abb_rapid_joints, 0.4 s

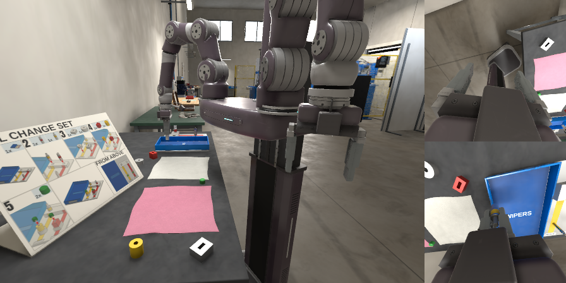R joints 68 16 55 92 2 16 -45, 183 -479 956, 1 1 -100, -43 -90 -1, 19. L joints 67 5 18 145 1 12 -28, 141 373 1070, 1 1 -100, 64 -77 0, 94. Torso joints 836. Base. Camera 501 594 1236, -47 -83 -29, -87 49 1
T_ROB_R: MoveAbsJ [67.6,16.2,55.1,92.4,2.5,16.3,-44.5], vmax, fine, tool0;
T_ROB_R: g_MoveTo 18.9;
T_ROB_L: MoveAbsJ [66.5,5.2,17.9,144.8,0.8,11.6,-27.6], vmax, fine, tool0;
T_ROB_L: g_MoveTo 94.0;
Set_torso [836.4];
Set_base [0.0,0.0,0.0];

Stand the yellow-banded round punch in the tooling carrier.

T_ROB_R: MoveAbsJ [79.5,28.1,47.2,78.3,0.6,26.2,-54.6], vmax, fine, tool0;
T_ROB_R: g_MoveTo 0.0;
T_ROB_L: MoveAbsJ [66.5,5.1,18.0,144.8,0.7,11.5,-27.4], vmax, fine, tool0;
Set_base [-0.1,0.1,0.0];
